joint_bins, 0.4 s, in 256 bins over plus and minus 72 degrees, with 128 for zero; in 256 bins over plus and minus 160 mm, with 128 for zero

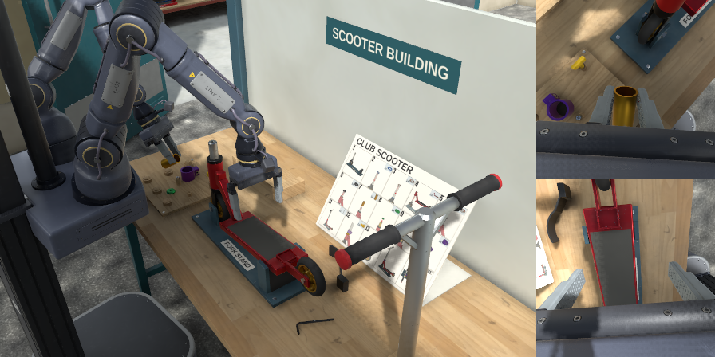R joints 38 14 -8 113 -29 38 -106, 290 -499 961, -2 -12 -99, -99 17 0, 110. L joints -23 48 6 130 14 -12 130, 339 -45 899, 20 -45 -87, -87 -49 5, 29. Torso joints 579. Base. Camera -387 -1318 1723, 55 63 -54, 73 -68 -5

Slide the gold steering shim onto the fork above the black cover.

128 128 128 128 128 128 128 255 170 122 166 134 102 129 123 57 128 128 128 128
